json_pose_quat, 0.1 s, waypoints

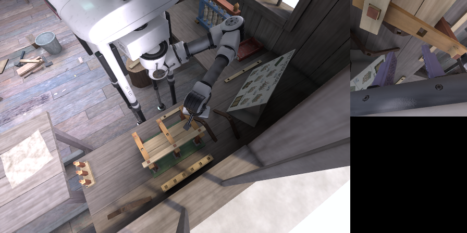R 516 10 239, -9 25 -97, -84 -54 -6, 44. Base. Camera 733 -271 956, -36 25 -90, 66 75 -6
{"arm": {"position": [0.516, 0.010, 0.239], "rotation": [0.087, -0.872, 0.471, 0.099], "gripper": 0.044}, "base": [0.000, 0.000, 0.000]}

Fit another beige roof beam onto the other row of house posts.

{"arm": {"position": [0.502, 0.087, 0.223], "rotation": [0.061, -0.937, 0.329, 0.101]}}
